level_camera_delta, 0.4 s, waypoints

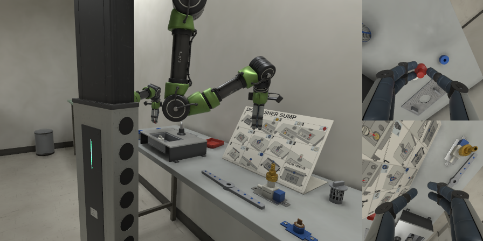R 323 191 926, 0 100 0, -39 0 -92, 20, tips 0 -19 146, 12 18 147, -12 18 147. L -166 311 1569, -2 99 16, 16 -16 97, 18, tips 0 16 146, 12 -19 147, -12 -18 146. Base. Camera 413, 1 19 98, 100 -4 0

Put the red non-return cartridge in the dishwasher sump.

R500500500500500500501t500500500i500500500m500500500 L542469324494536507485t500493497i500507498m500506498 B500500500
